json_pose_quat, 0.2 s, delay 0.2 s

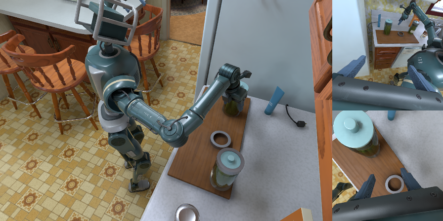R 512 -379 197, 34 2 -94, 45 -88 14, 66. L 219 287 404, 43 -71 -55, -85 -52 1, 110. Base. Camera 53 -895 862, 18 64 -75, 96 -28 -1
{"right": {"position": [0.512, -0.379, 0.197], "rotation": [0.030, 0.956, 0.239, 0.169], "gripper": 0.066}, "left": {"position": [0.219, 0.287, 0.404], "rotation": [0.233, 0.769, -0.430, 0.412], "gripper": 0.110}, "base": [0.000, 0.000, 0.000]}

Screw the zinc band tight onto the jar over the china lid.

{"right": {"position": [0.479, -0.415, 0.143], "rotation": [0.024, 0.934, 0.348, 0.084], "gripper": 0.097}, "left": {"position": [0.219, 0.288, 0.404]}}
